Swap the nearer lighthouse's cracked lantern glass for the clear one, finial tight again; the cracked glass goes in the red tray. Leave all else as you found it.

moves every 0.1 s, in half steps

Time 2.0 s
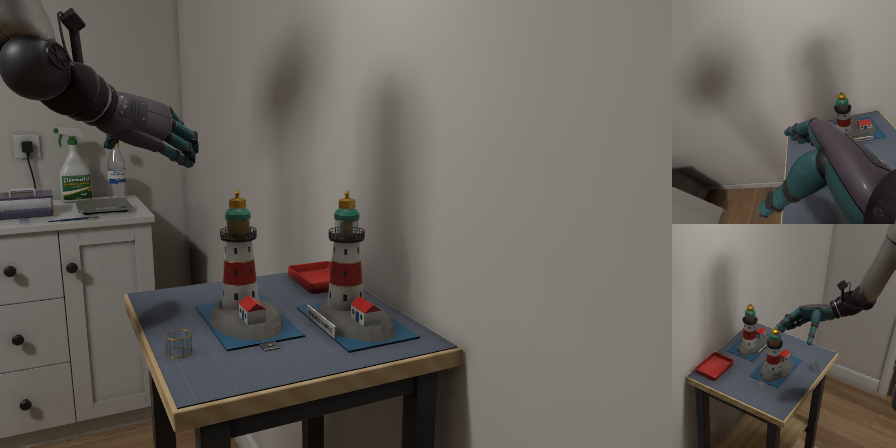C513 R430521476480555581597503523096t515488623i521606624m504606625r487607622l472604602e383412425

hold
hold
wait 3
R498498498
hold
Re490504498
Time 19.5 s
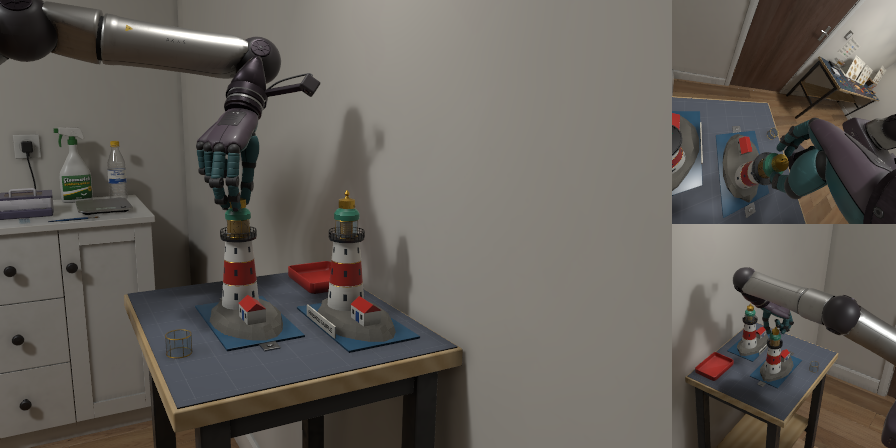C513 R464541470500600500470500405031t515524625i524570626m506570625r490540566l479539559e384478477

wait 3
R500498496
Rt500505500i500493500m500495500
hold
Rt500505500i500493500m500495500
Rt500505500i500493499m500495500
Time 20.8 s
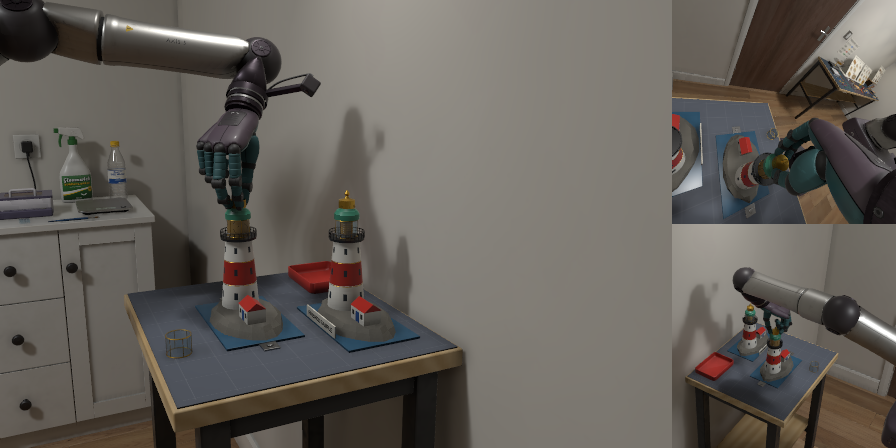C513 R464541470500600500469500405017t515530625i524560626m506562625r490540565l478539558e384478477

Rt503530488
R498498498500496500500t503530488i497484494m499487494r500500497l501501497
R498498498500488500500t504532487i498483494m500486494r500500497
R498498500500482500500t504533485i498482493m500485493l500500498
R498498502500476500500r500500497l500500498
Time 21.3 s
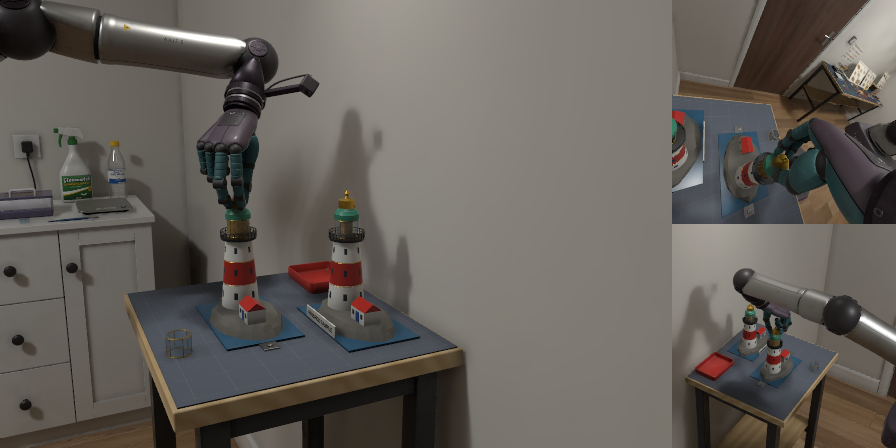C513 R464541470500600500475500403015t516531624i525560626m506562625r490540561l479540555e383478478

R498498502500476500500l500500498
R498498500500474500500m500484493r500501497l500501498
R498498500502474500500
R498498500502474500500e474488509
R498498500502474500500t500531486i495482492r499501498l500501499
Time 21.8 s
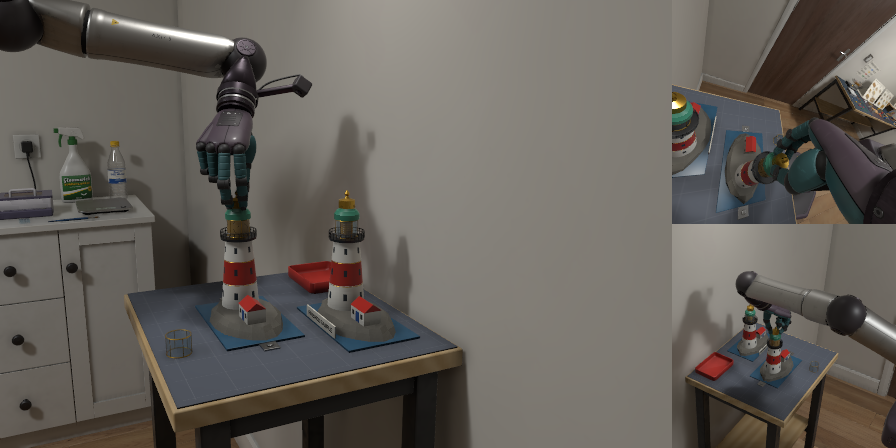C513 R464541470499600500492500400014t519532624i526560626m506562625r490541558l479541552e378475479

R500498500500474498500
R500498500500474498500
R498498500500474498500t497531486r500502499l500501499
R498498500500474500500
R498498500502474500500
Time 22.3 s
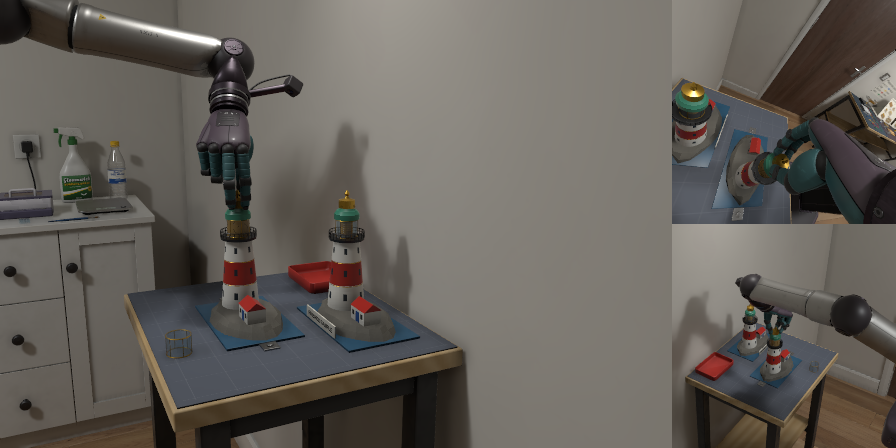C513 R464541470500600500509500400013t520532624i526559625m506562625r490543556l478542551e374472480

R498498500502474500500
R496498500502474500500t495530487
R496498500500474500500
R496496500500474500500
R494498500500474500500
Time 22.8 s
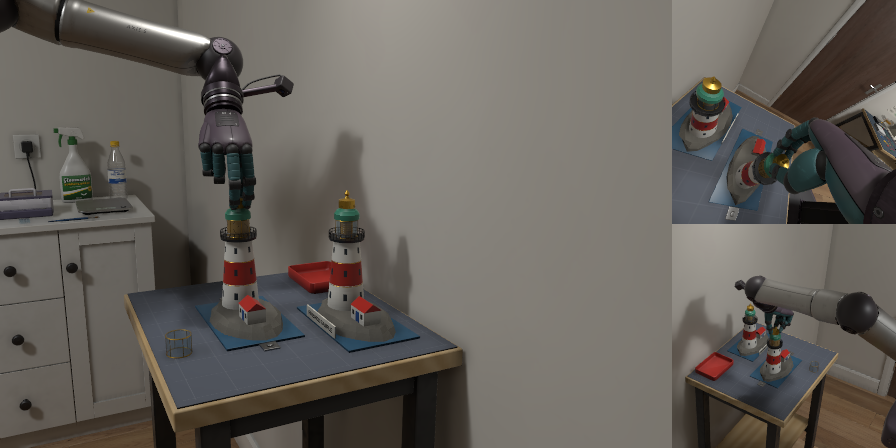C513 R464541470500600500526500404012t521533624i526558625m506562625r490543556l478542551e370468479

R494498500500472500500t492529487m500484492
R494498500502472500500
R496498500500472500500
R496496500500474500500t489529487i495484493
R494496500500474500500
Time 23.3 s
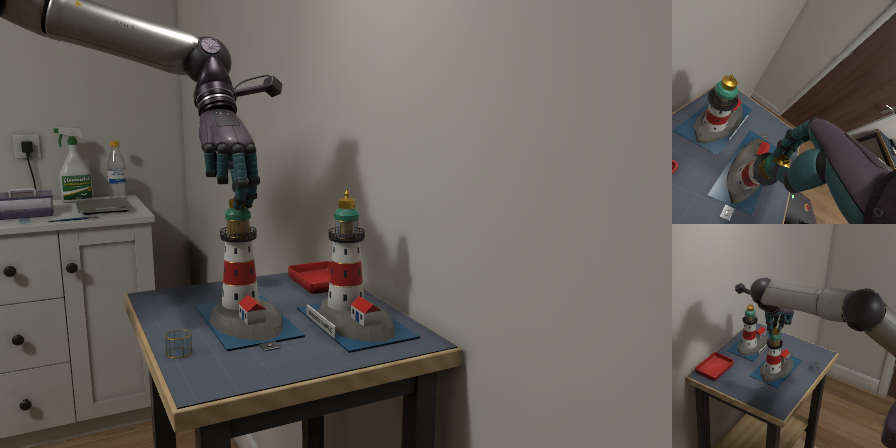C513 R464541470500600500543500410010t522535624i525557624m507563625r490543556l478542551e366464478

R492498498502478500500
Rt489527487i496486494m498482491
hold
Rt487527487
hold
hold
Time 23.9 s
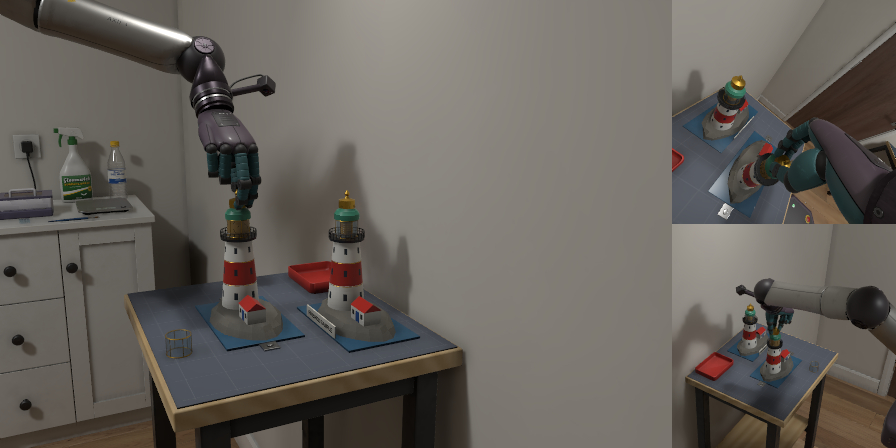C513 R465541470501600500550500413010t522535623i524558625m505563625r490543556l478542551e364462477

R490496496500492500500t486526487m500482491
R490496496500484500500
R490498496500478502500
R490498496500474502500
R490498496500474502500
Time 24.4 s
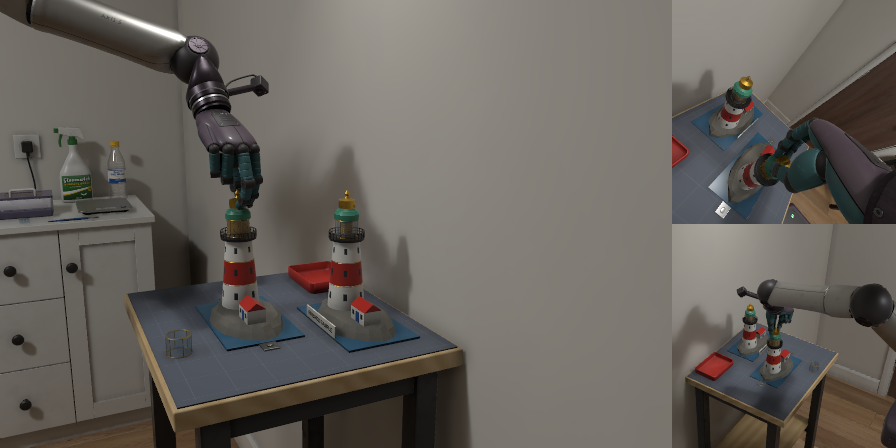C513 R465541471501600500560500420009t522536623i524557624m506563625r490543556l478542551e363460475

R488498496500474500500
R488496494500474500500i497488495
R488496494500474502500t498527487i497487495m499483493
R486496490500474502500
R486496490500476502500
